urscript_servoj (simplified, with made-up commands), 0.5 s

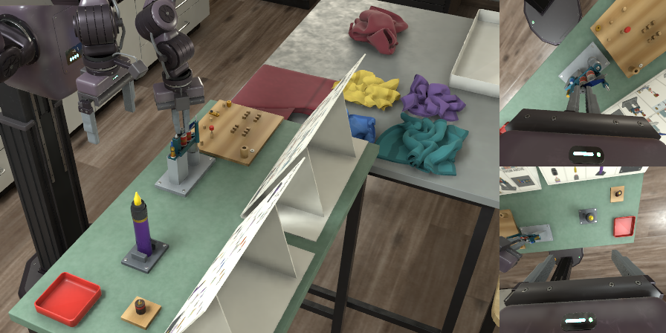R joints 163 36 -146 100 -84 51 128, 441 -289 328, 0 0 -100, 0 -100 0, 110. L joints 132 -1 -121 96 -54 38 -40, 441 -45 156, 0 1 -100, 73 68 1, 10. Torso joints 751. Base. Camera 1134 -1083 1047, -34 69 -63, 90 44 0
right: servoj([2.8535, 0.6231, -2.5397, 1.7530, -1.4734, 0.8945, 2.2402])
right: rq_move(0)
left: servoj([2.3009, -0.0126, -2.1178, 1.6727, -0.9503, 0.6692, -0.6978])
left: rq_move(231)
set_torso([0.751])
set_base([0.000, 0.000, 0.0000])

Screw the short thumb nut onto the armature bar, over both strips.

right: servoj([2.8528, 0.6226, -2.5402, 1.7516, -1.4732, 0.8946, 2.2391])
left: servoj([2.4229, -0.0807, -2.2580, 1.7074, -0.7052, 0.7417, -1.6042])
left: rq_move(238)
set_base([0.000, 0.000, 0.0001])
